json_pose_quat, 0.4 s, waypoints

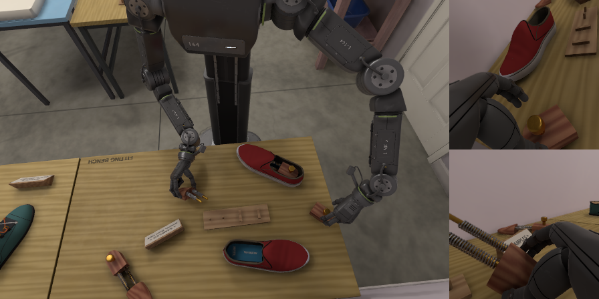R 487 -58 54, 70 43 -57, 68 -66 33, 49, tips 12 8 104, 20 69 106, 6 70 105, -9 36 47, -18 35 43. L 486 444 68, -13 -22 -97, -86 51 0, 59, tips 13 -3 104, 20 -75 105, 6 -75 105, -8 -34 56, -18 -33 50. Base. Camera 772 163 918, -48 -11 -87, -17 99 -4
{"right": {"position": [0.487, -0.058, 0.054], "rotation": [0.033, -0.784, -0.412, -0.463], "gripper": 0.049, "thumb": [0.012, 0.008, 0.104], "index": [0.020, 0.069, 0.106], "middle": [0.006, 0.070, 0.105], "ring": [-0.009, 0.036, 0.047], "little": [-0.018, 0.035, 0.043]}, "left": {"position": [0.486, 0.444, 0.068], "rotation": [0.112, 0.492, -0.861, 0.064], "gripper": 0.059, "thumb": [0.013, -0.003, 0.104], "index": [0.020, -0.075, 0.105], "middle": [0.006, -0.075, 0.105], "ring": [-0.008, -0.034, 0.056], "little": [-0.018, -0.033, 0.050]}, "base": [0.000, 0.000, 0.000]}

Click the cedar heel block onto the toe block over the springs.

{"right": {"position": [0.488, -0.059, 0.054], "gripper": 0.034, "thumb": [0.015, 0.031, 0.101], "index": [0.019, 0.057, 0.104], "middle": [0.005, 0.060, 0.103], "ring": [-0.009, 0.035, 0.047]}, "left": {"position": [0.482, 0.440, 0.018], "thumb": [0.013, -0.004, 0.104], "index": [0.020, -0.074, 0.105], "middle": [0.005, -0.074, 0.105], "little": [-0.018, -0.033, 0.049]}}
